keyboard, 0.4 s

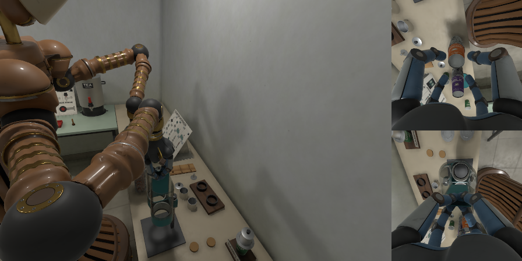R -94 540 552, 11 99 -3, -92 11 39, 2, tips 0 -7 178, 9 3 179, -1 15 174, -15 1 174. L -268 645 833, -1 100 0, -58 0 -82, 76, tips 0 48 179, 47 0 179, 0 -47 179, -47 0 179. Base. Camera 948, 5 50 87, 100 -10 0

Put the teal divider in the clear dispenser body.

R> f10 x2 L> x1
